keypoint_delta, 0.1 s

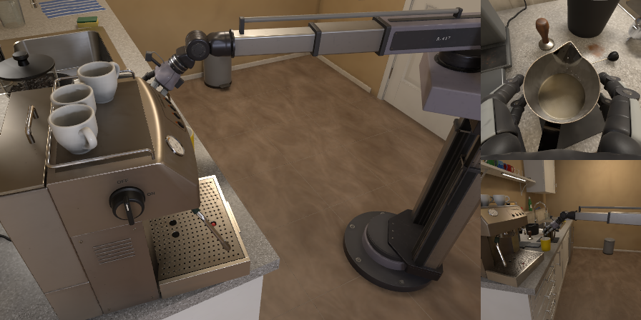R -296 612 1015, -73 67 -13, -17 0 98, 114, tips 19 -64 146, 18 66 147, -18 65 147, -18 -63 147. Camera 708, 1 65 76, 100 -2 0

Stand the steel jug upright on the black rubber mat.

R500500500499500504501500495t500500500i500499500m500499500r500500500
